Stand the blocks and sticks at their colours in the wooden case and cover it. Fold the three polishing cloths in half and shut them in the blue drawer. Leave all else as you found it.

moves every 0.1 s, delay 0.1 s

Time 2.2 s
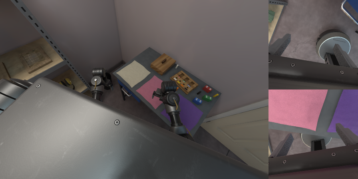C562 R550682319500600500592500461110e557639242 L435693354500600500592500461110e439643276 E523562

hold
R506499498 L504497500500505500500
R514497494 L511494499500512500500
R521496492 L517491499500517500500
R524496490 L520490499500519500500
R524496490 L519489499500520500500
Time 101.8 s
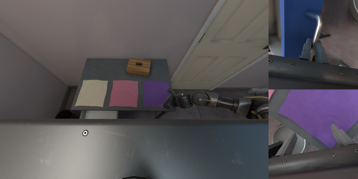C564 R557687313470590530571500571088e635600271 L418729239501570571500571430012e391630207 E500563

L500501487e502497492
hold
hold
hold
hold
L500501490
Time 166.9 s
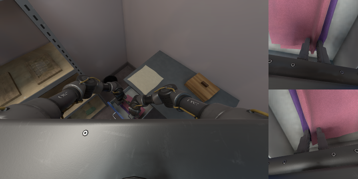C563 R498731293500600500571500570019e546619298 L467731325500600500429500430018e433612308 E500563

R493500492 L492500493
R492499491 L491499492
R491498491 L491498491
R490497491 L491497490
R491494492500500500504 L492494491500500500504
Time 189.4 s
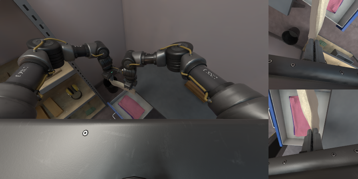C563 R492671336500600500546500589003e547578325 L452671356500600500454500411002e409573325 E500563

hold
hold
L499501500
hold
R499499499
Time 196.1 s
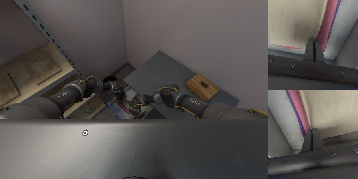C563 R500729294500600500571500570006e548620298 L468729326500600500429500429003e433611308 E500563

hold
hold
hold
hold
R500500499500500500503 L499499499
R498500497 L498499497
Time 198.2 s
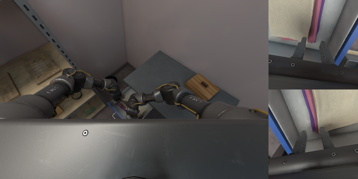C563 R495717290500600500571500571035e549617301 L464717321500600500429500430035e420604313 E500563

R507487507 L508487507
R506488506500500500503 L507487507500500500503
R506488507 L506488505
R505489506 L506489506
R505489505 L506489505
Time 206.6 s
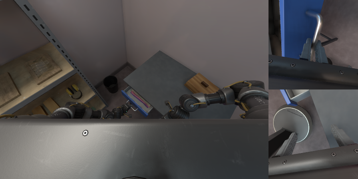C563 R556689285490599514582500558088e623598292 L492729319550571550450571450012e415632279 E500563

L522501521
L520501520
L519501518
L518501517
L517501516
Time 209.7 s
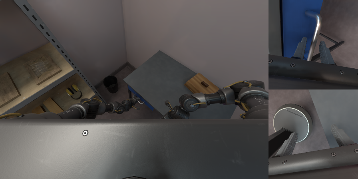C563 R555689285490599514582500558088e623598291 L508729334550571550450570450033e435632283 E500563

R496497486 L484479486e461493509
R495497485500500500505 L480474482500500500516e456490510
R495497482 L474470480497500503500e452485511
R495497481500500500504 L470469478493500506537e452481512
R495497480 L468469480490500509500
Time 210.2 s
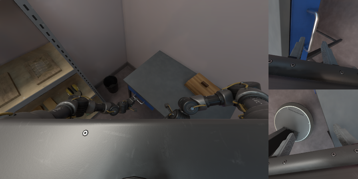C563 R554688278490599514582500558099e621601291 L500719326548572549449569449048e417628287 E500563

R495497482500500500503 L468472481489501511527
R496497484 L469474484489501511500
R497497485 L472477486490500510517
R496497487 L476480488491500509500
R497498488500500500504 L480483489492500508508
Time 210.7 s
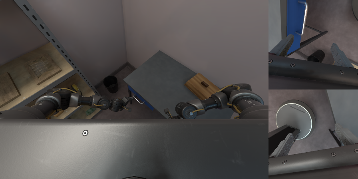C563 R551686270490599514582500558106e617605291 L484705317535587536439550439102e399618293 E500563

R497498490 L483487491494500506500
R498499492 L487490493495500504500
R499500496 L492494497497500503500
hold
hold
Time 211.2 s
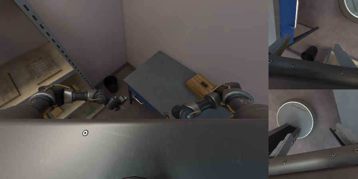C563 R550685265490598514582500558110e611607294 L477699313527592527435538435110e394613295 E500563

R500500500
hold
hold
hold
hold
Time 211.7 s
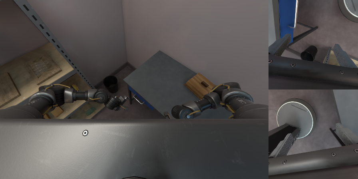C563 R550685265490599514582500558110e611607294 L477699313526593527435538434110e395613295 E500563

hold
hold
hold
hold
hold
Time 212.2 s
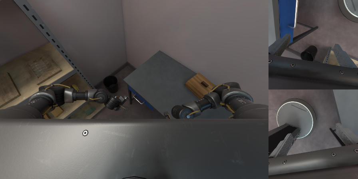C563 R550685265490599514582500558110e611607294 L477699313526593527435538434110e395613295 E500563

hold
hold
hold
hold
hold
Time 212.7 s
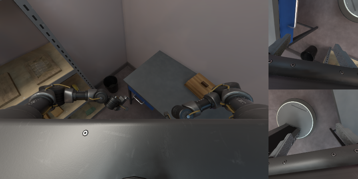C563 R550685265490599514582500558110e611607294 L477699313526593527435538434110e395613295 E500563

done
